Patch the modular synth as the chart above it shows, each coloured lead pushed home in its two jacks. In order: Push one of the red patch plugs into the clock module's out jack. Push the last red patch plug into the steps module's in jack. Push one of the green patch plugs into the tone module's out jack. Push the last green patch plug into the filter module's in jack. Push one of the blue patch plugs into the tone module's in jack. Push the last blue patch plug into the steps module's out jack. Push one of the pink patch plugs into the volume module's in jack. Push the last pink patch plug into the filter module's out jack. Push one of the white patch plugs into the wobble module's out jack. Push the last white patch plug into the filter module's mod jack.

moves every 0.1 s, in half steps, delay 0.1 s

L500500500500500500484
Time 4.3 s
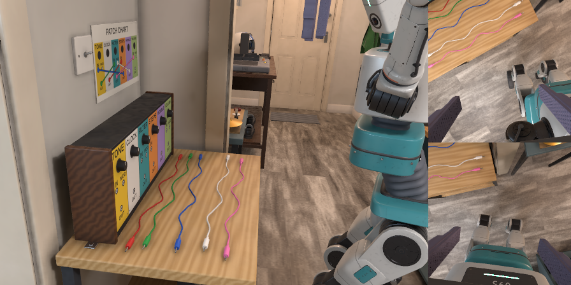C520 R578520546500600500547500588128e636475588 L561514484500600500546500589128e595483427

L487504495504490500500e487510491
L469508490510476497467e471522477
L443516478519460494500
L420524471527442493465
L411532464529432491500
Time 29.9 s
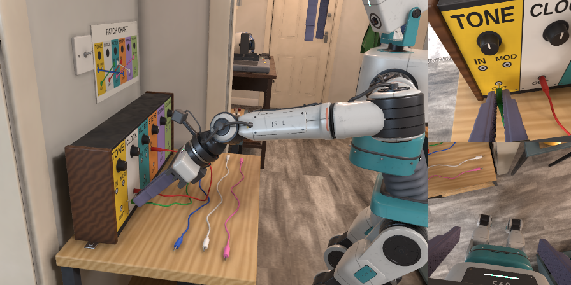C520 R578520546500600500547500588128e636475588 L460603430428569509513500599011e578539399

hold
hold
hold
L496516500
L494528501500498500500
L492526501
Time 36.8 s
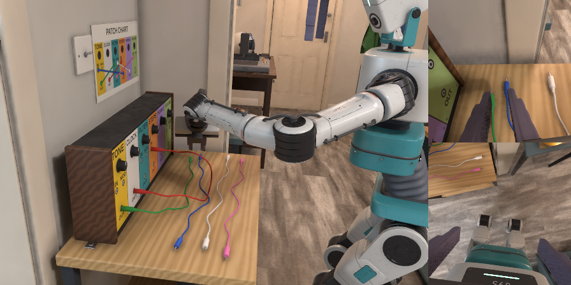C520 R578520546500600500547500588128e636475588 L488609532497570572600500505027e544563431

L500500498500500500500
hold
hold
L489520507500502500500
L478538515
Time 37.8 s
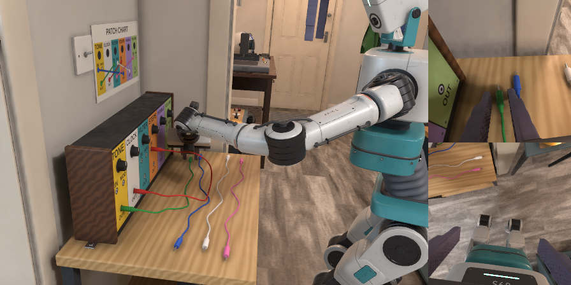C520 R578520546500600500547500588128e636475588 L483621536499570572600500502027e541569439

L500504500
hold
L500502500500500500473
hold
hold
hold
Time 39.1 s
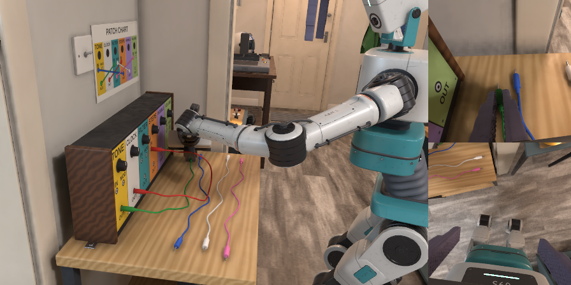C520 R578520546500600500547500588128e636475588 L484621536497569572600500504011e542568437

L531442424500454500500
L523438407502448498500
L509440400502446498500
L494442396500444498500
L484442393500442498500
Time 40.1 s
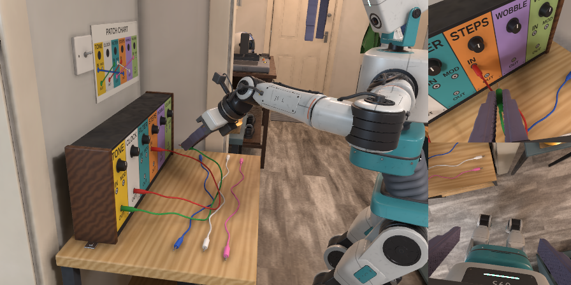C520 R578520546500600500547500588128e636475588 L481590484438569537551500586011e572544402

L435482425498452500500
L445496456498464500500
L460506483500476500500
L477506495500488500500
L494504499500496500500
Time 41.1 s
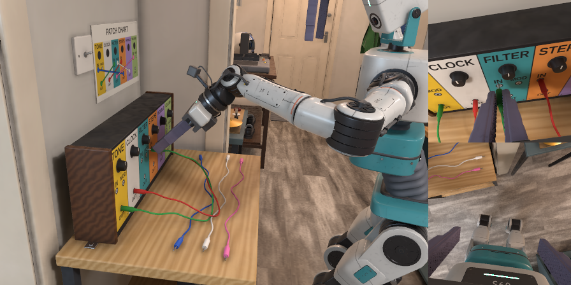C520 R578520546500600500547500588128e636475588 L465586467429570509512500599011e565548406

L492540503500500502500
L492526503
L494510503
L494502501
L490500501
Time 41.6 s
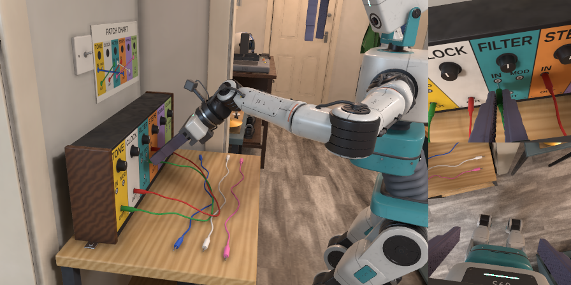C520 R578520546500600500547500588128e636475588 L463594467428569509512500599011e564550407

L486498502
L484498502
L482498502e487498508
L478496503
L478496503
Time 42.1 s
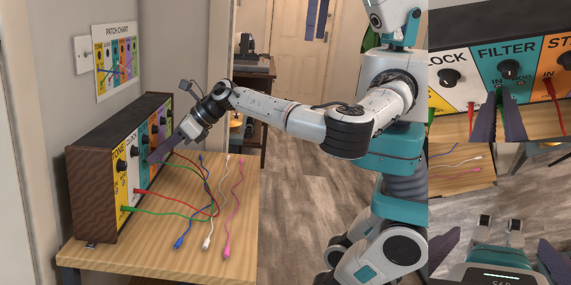C520 R578520546500600500547500588128e636475588 L460594468429570509512500599011e561550409

L478494503
L478494503
L478494503
hold
L488496501
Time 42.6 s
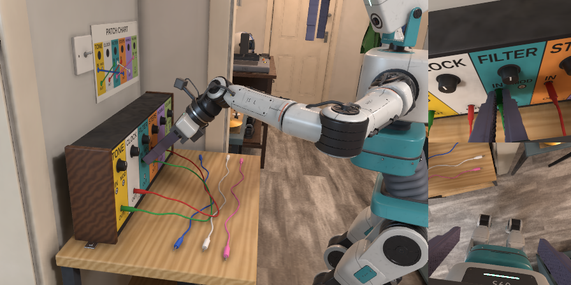C520 R579520546500600500547500589128e636475588 L459594468430571509512500599011e560551410

L496498500
L498498500
hold
hold
L496498502500500502512
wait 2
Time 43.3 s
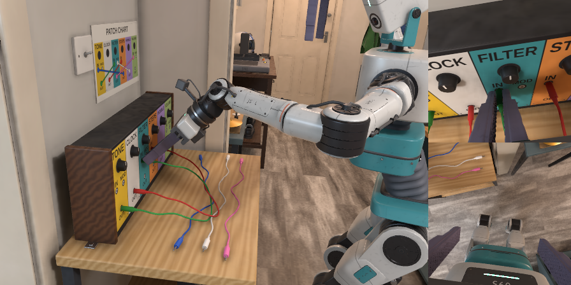C520 R578520546500600500547500588128e636475588 L459594468429570509512500599011e560550409

hold
hold
L500500500
L508492499
L522478495500496500500
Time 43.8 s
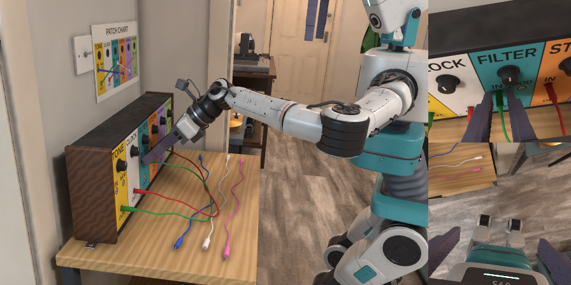C520 R578520546500600500547500588128e636475588 L459594468428569509512500599023e560551409

L536474480500482500500
L547486458500460500500
L549502440500444500500
L546514426500438500500
L541524421500436498500
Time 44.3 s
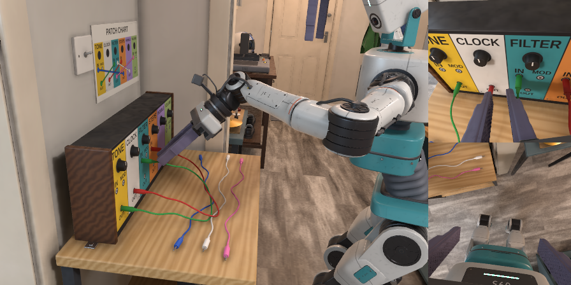C520 R578520546500600500547500588128e636475588 L470591458429569486480500598023e563549407

L539528419500436498500
L535530419500436500504
L535532421500436500500
L533536422498436498500
L532540426500436498500
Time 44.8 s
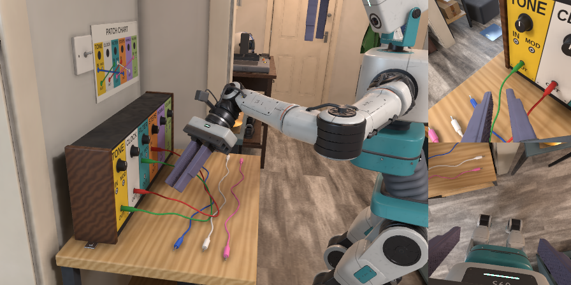C520 R578520546500600500547500588128e636475588 L481600433454569444423500563023e558553411

L527542436500442500500
L520544451500452500500
L513532470500466500500e484512518
L505514489e491500509
L502502500498498500500
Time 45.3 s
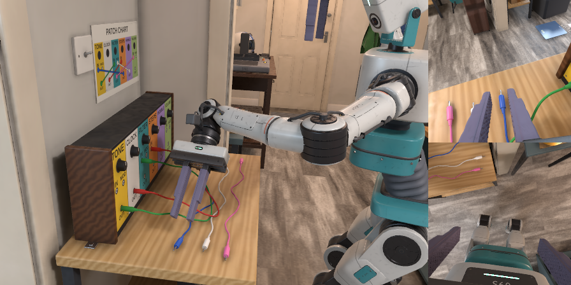C520 R578520546500600500547500588128e636475588 L486609422479570431404500529027e554557416

hold
hold
L495520495
L493540491
L493548489502498500500
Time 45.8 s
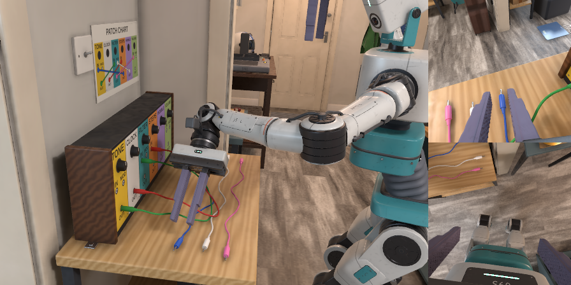C520 R578520546500600500547500588128e636475588 L485614421479569431404500529027e554558416

L495546491
L497536492500500500500
L498524496
hold
L500502500
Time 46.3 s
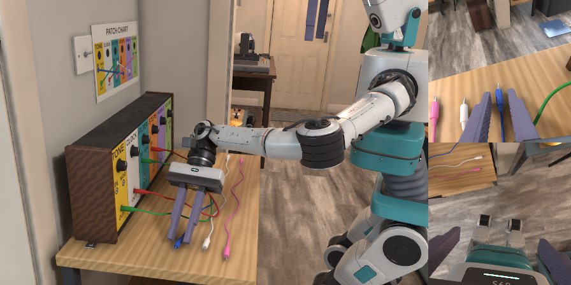C520 R578520546500600500547500588128e636475588 L484622419479569431404500529027e554560417

L500500500500500500473
hold
hold
hold
hold
hold
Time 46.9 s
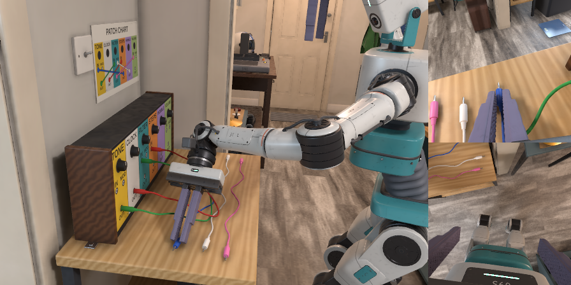C520 R578520546500600500547500588128e636475588 L484622419479569431404500529010e554560417

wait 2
L500474500500508500500
L496446500500518500500
L488424501500534500500
L480414504500552500500
L475420507500560500500
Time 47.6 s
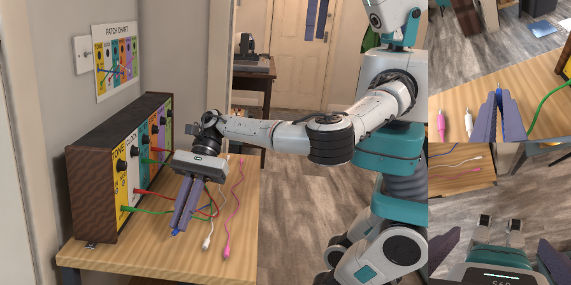C520 R578520546500600500547500588128e636475588 L482609419466569437412500548010e561552409

L469430508500560500500
L463442508500560500500
L461450509502560500500
L461458511502560500500
L459464511500560500500e544480481
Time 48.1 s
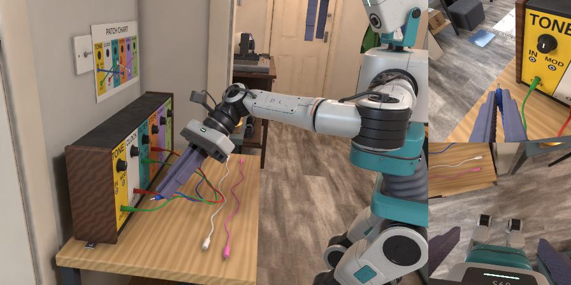C520 R578520546500600500547500588128e636475588 L473592422437570466453500588010e577541399

L457472511500562500500e531490488
L457480511500560500500
L461490509500554500500
L469498508498544502500
L483502506498524502500
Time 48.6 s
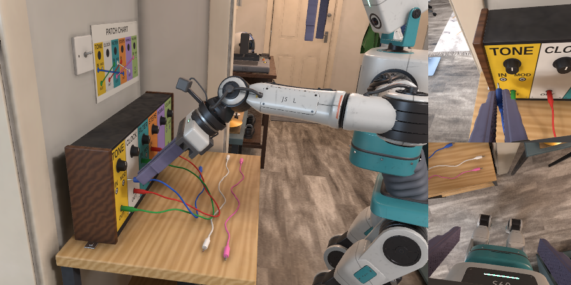C520 R578520546500600500547500588128e636475588 L462586424429570504506500600010e581540397

L494500503500508500500
hold
hold
hold
L498526500
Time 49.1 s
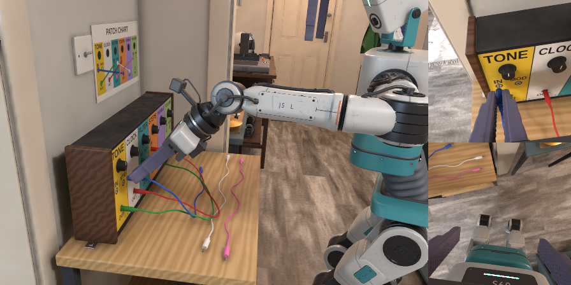C520 R578520546500600500547500588128e636475588 L460586425429569509513500599010e581540397

L494546501500498500500
L490540501
L492524501
L494510501
L494504501
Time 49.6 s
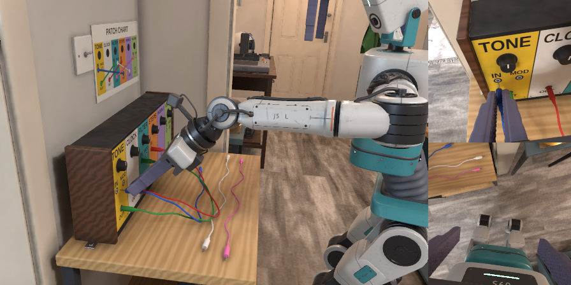C520 R578520546500600500547500588128e636475588 L458594425429569509512500599010e579541398

L490500501
L486500502
L484498502
L482496502
L478496503
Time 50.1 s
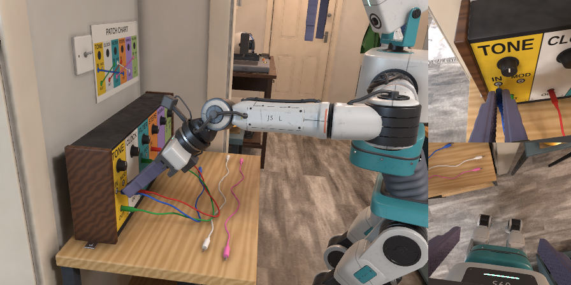C520 R578520546500600500547500588128e636475588 L456595425429570509512500599010e575543400

L478496503
L476494503
L472494503
L472494503
hold
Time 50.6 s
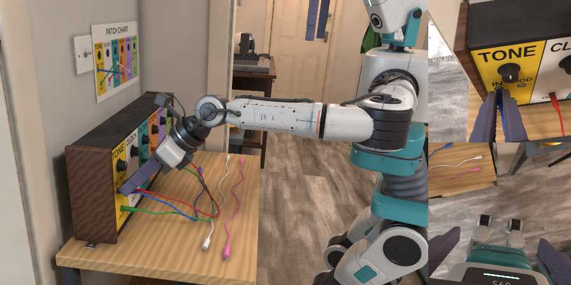C520 R578520546500600500547500588128e636475588 L453594426431572509512500599011e573544401

L488496501
L498498500
hold
L498500502
hold
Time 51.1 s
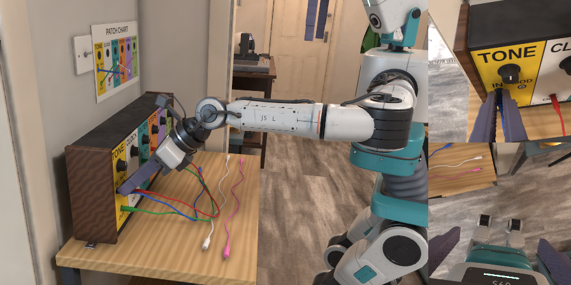C520 R578520546500600500547500588128e636475588 L453594426429570509512500599010e574543400

hold
L498500502500500502513
hold
hold
hold
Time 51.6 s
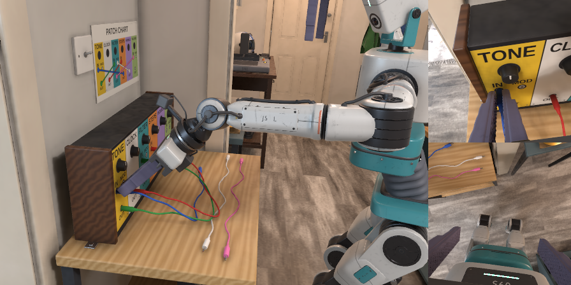C520 R578520546500600500547500588128e636475588 L453594426428569509512500599020e574543400

hold
L500500498
L506492497
L518478496
L533472508500508500500
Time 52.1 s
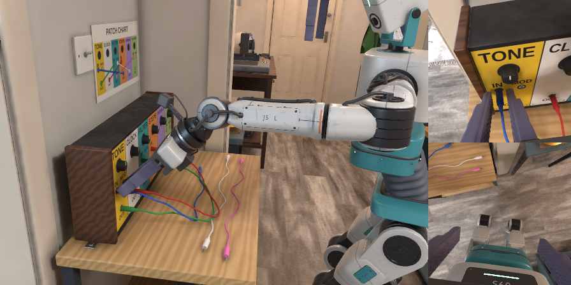C520 R578520546500600500547500588128e636475588 L455592426428569509512500599023e576542399

L550480528500520500500
L563490555500532498500
L572498582500544498500
L574504602500550500500e529496491
L573510610500552500500
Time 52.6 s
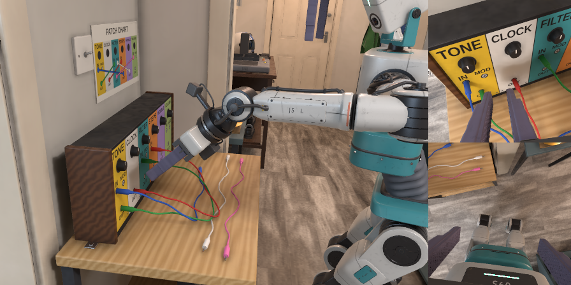C520 R578520546500600500547500588128e636475588 L472590443435569531543501590023e587538396

L568514615502554500504
L564520619502554498500
L559522622500554498500
L555524623500554500500
L546528621500552500500
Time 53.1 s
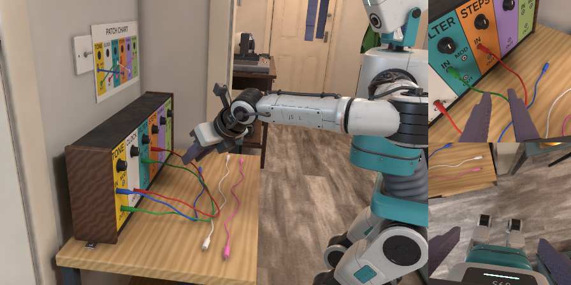C520 R578520546500600500547500588128e636475588 L490595476458569559582501557027e582541397

L538534620500552498500
L524540618500550498500
L507546614500548500500
L493544595500542500500
L484538566500532500500
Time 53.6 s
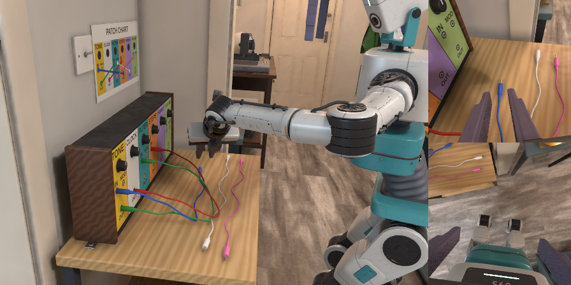C520 R578520546500600500547500588128e636475588 L495606507490570571599500514027e559552411

L484526538500520500500
L491510513500508502500
hold
L500500498
hold
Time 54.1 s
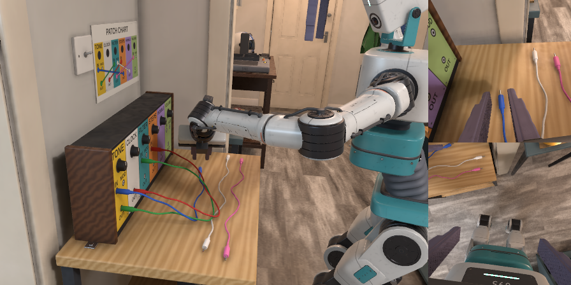C520 R578520546500600500547500588128e636475588 L493609512496570572600500505027e553555416

L498512502
L499528508500502500500
L499542512e486508516
L497548512500502500500
L497542510500502500500
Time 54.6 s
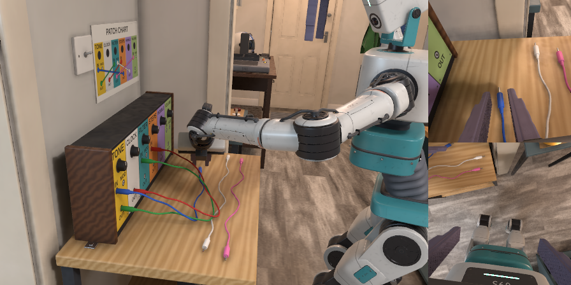C520 R578520546500600500547500588128e636475588 L492618515498570572600500503027e551557419

L501530506
L500516502
hold
hold
L500504500500500500473
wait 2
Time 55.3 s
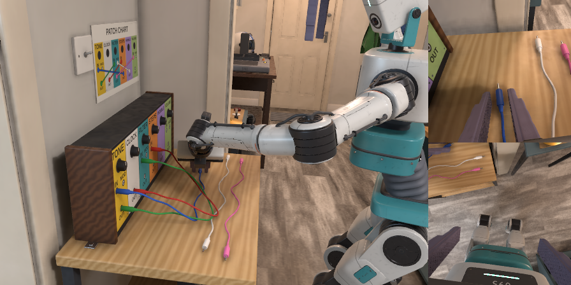C520 R578520546500600500547500588128e636475588 L492622516498569572600500503028e551559420

hold
hold
hold
hold
hold
L496482500498492502500
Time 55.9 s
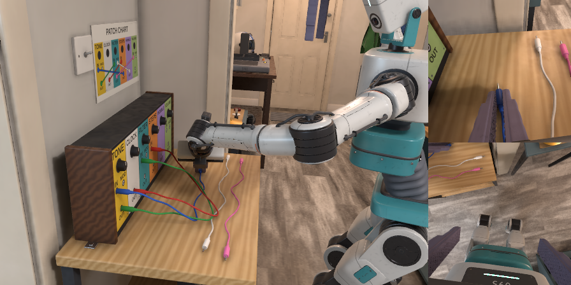C520 R578520546500600500547500588128e636475588 L492622515498569572600500503011e551559420

L494460499496482504500
L489446495493468507500
L485444492489456509500
L479444488489450511500
L472444485491448511500
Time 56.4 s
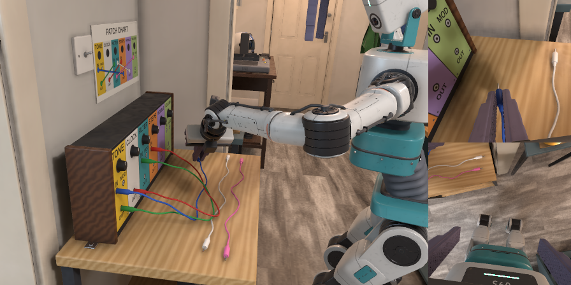C520 R578520546500600500547500588128e636475588 L489608514470573561593509535011e556552414

L467448480491448511500
L465450476491448511500
L461456472491448511500
L458464469489448511500
L455478463489448511500e466498538
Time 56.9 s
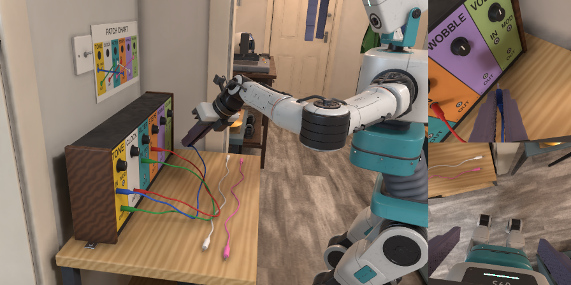C520 R578520546500600500547500588128e636475588 L479595507439573531564523573011e552550417

L455496457489448511500e466500540
L461520458489448511500e463508549
L470538463491450511500e464520555
L479540472491456511500
L488536479493464509500
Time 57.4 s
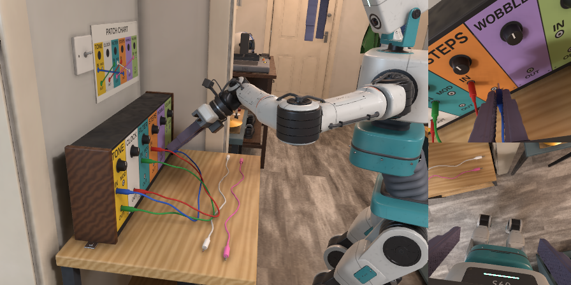C520 R578520546500600500547500588128e636475588 L469601497426566492521535591011e543553430

L495522489496478504500
hold
hold
hold
L498516496
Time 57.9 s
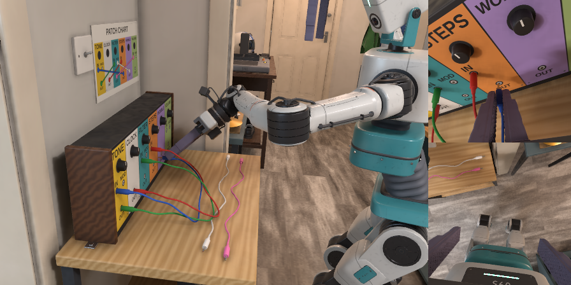C520 R578520546500600500547500588128e636475588 L469603495425565483512537592011e541555434

L495528493
L493524493498502500500
L492512497
L492506499500500500500
L492502501
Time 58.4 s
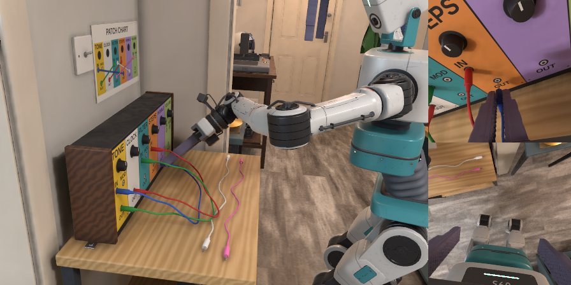C520 R578520546500600500547500588128e636475588 L467608494425564484512538592011e541557434

L490500501
L488498501
L484498504
L480498504
L478498505
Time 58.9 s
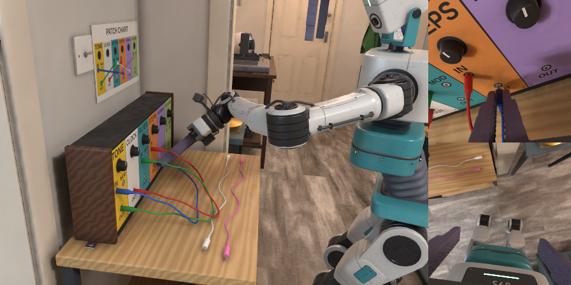C520 R578520546500600500547500588128e636475588 L464608494426565483512538592011e540557435

L478498505
L476496505
L474496505
L476496505
hold
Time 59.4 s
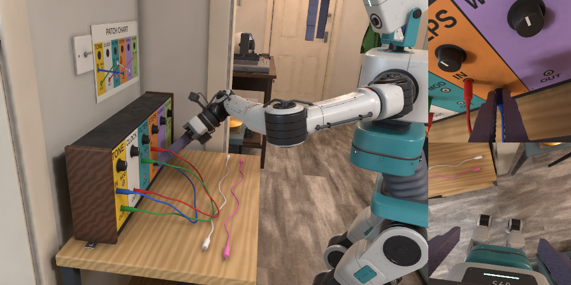C520 R579520546500600500547500588128e636475588 L462608494427566482512538592011e540557437

L486498504
L496500502
L498500502
hold
L496500502
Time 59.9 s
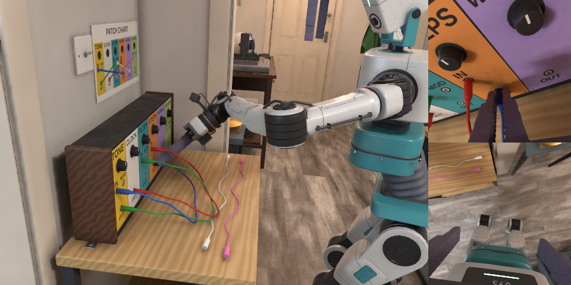C520 R578520546500600500547500588128e636475588 L462608494426565483512538592011e540557436

hold
L496500502500502502512
hold
hold
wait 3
L504498500
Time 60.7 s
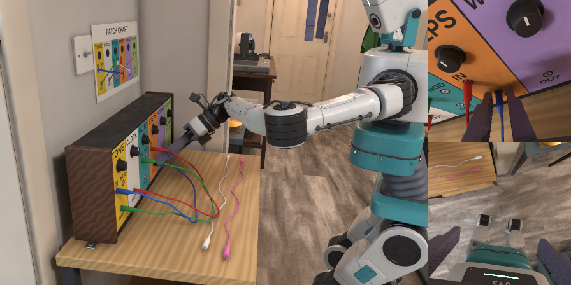C520 R578520546500600500547500588128e636475588 L462608495425564484512538592023e540557436

L514486502
L523472509502504500500
L528458519505524493500e516474464
L529448525507544489500e531464438
L536446530509554489500
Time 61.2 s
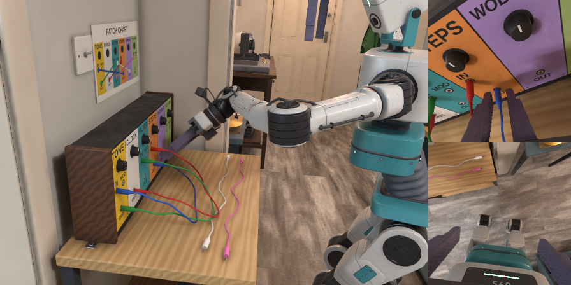C520 R578520546500600500547500588128e636475588 L467601497426567495525535590023e544552428

L545452537511556487500
L555460540511556487500
L563470543511556489504
L572486546509554489500
L578498545509554487500
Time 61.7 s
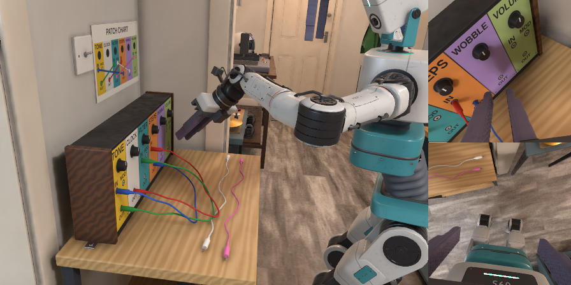C520 R578520546500600500547500588128e636476588 L482590508443573537571522566023e554548415

L586512546509556487500
L590524546511556487500
L594536549511556487500
L597546551509556487500
L599556553509552489500
